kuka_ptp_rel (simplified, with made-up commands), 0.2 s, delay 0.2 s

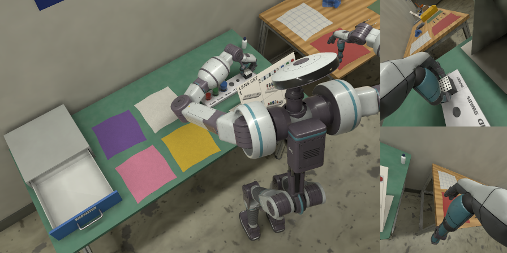R joints 69 107 -50 131 70 -52 47, 518 -502 281, 0 0 -100, 99 -15 0, 119, tips 21 -14 152, 30 130 154, 6 130 155. L joints 78 27 -65 96 67 -63 -14, 701 -71 63, 1 1 -100, -32 95 1, 45, tips 21 -24 153, 30 -89 155, 6 -90 154. Torso joints 475. Base. Camera -620 606 1742, 52 -11 -85, -28 -96 -5

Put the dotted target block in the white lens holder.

L: PTP_REL {A1 -0.13, A2 -0.02, A3 -0.04, A4 -0.07, A5 -0.09, A6 0.12, A7 -0.07}
L: GRIP(30.4)
